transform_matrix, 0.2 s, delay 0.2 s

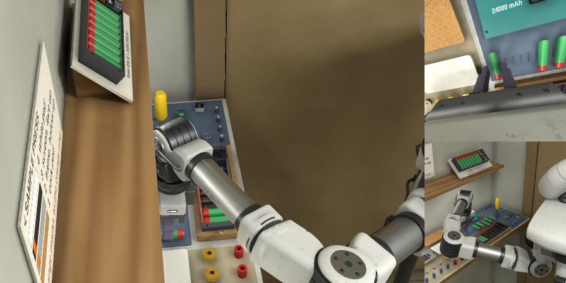R 719 -171 34, 10 -2 -99, -21 -98 0, 27. Camera 899 635 1021, -23 -69 -68, -95 32 0
matrix: 0.972 -0.212 0.102 0.719 -0.211 -0.977 -0.021 -0.171 0.104 -0.001 -0.995 0.034; gripper: 0.027

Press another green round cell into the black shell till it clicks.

matrix: 0.972 -0.212 0.102 0.719 -0.211 -0.977 -0.022 -0.171 0.104 0.000 -0.995 0.020
